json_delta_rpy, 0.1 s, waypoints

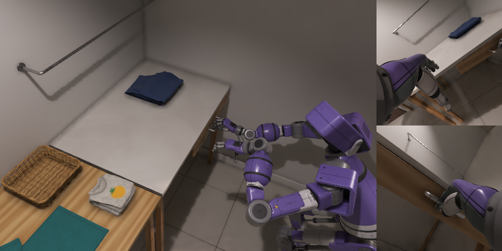R 770 -177 732, 83 8 -55, 54 6 84, 0, tips 11 51 120, 19 48 122, 4 54 124, -12 48 120. L 567 149 918, 31 1 -95, -95 -3 -31, 96, tips 15 12 123, 21 -106 124, 4 -106 126, -13 -106 122. Base. Camera 279 1119 2032, 34 -64 -69, -86 -51 5

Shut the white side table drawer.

{"right": {"position": {"x": 8.5, "y": -2.1, "z": 3.5}, "rotation": {"roll": 0.1, "pitch": -0.1, "yaw": -0.2}, "thumb": {"thumb_x": 4.1, "thumb_y": 22.1, "thumb_z": -12.9}, "index": {"index_x": 1.2, "index_y": -11.1, "index_z": -5.5}, "middle": {"middle_x": 0.2, "middle_y": -6.9, "middle_z": -2.8}}, "left": {"position": {"x": -0.7, "y": -0.1, "z": -0.5}, "rotation": {"roll": 0.0, "pitch": 0.1, "yaw": 0.2}, "thumb": {"thumb_x": 0.1, "thumb_y": -0.4, "thumb_z": 0.5}, "index": {"index_x": 0.0, "index_y": -0.1, "index_z": 0.2}, "middle": {"middle_x": 0.0, "middle_y": -0.2, "middle_z": 0.0}, "ring": {"ring_x": 0.1, "ring_y": 1.4, "ring_z": 0.0}}, "base": {"forward": 0.1, "left": 0.0, "turn_left": 0.0}}
